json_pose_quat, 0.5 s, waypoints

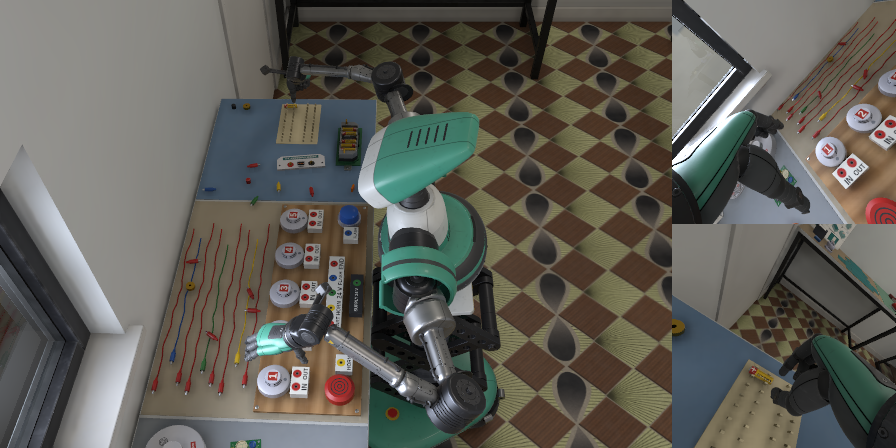R 446 -738 70, 7 1 -100, 1 -100 -1, 9, tips 15 30 124, 15 64 125, 6 44 74, -10 40 66, -21 39 60. L 359 375 245, 0 0 -100, -97 26 0, 96, tips 15 12 123, 21 -106 124, 4 -106 125, -13 -107 122, -28 -104 102. Base. Camera 144 1095 1563, 6 -64 -77, -100 -5 -4
{"right": {"position": [0.446, -0.738, 0.070], "rotation": [0.004, -0.999, -0.003, -0.035], "gripper": 0.009, "thumb": [0.015, 0.030, 0.124], "index": [0.015, 0.064, 0.125], "middle": [0.006, 0.044, 0.074], "ring": [-0.010, 0.040, 0.066], "little": [-0.021, 0.039, 0.060]}, "left": {"position": [0.359, 0.375, 0.245], "rotation": [0.002, -0.610, 0.793, 0.000], "gripper": 0.096, "thumb": [0.015, 0.012, 0.123], "index": [0.021, -0.106, 0.124], "middle": [0.004, -0.106, 0.125], "ring": [-0.013, -0.107, 0.122], "little": [-0.028, -0.104, 0.102]}, "base": [0.000, 0.000, 0.000]}

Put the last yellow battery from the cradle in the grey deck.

{"right": {"position": [0.467, -0.753, 0.046], "rotation": [-0.001, -0.999, -0.003, -0.046], "thumb": [0.015, 0.029, 0.124], "little": [-0.021, 0.039, 0.059]}, "left": {"rotation": [0.001, -0.610, 0.793, 0.000]}}
